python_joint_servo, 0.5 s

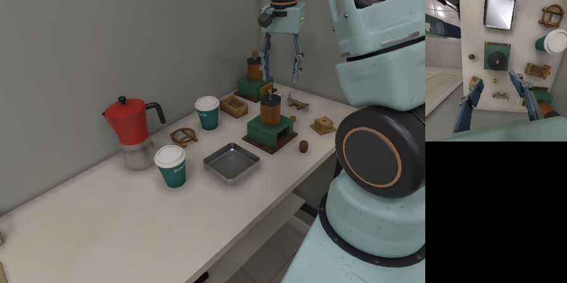R joints 25 27 -30 98 16 59 19, 357 -367 197, 0 1 -100, 99 17 1, 72. Torso joints 408. Base. Camera 29 334 543, 53 -61 -59, -80 -60 -10
arm.servo_j([0.440, 0.473, -0.530, 1.715, 0.280, 1.031, 0.336])
arm.gripper.move(0.072)
torso.move(0.408)
base.move(0.000, 0.000, 0.000)

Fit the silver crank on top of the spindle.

arm.servo_j([0.801, 0.715, -0.326, 1.404, 0.249, 1.070, -0.552])
